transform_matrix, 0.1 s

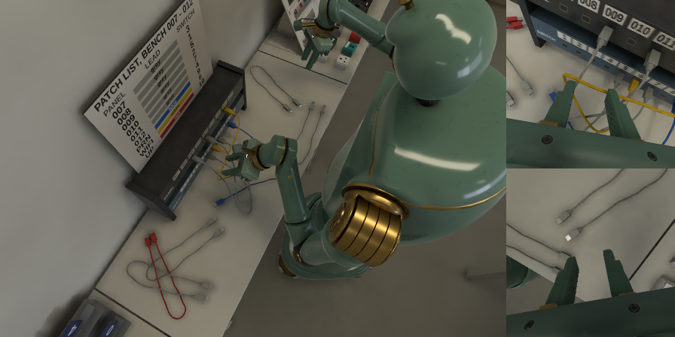R 375 -340 175, 17 18 -97, 70 -71 -1, 33. L 422 144 175, 70 22 -68, 29 -96 -1, 39. Base. Camera 165 437 998, 21 -35 -91, -88 -47 -2
right matrix: 0.692 0.703 0.167 0.375 0.679 -0.711 0.181 -0.340 0.246 -0.012 -0.969 0.175; gripper: 0.033
left matrix: 0.652 0.294 0.699 0.422 0.191 -0.956 0.224 0.144 0.734 -0.013 -0.679 0.175; gripper: 0.039
base: 0.000 0.000 0.000

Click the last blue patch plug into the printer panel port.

right matrix: 0.692 0.703 0.167 0.375 0.679 -0.712 0.180 -0.340 0.246 -0.011 -0.969 0.175
left matrix: 0.639 0.385 0.666 0.419 0.256 -0.923 0.287 0.196 0.725 -0.013 -0.688 0.154
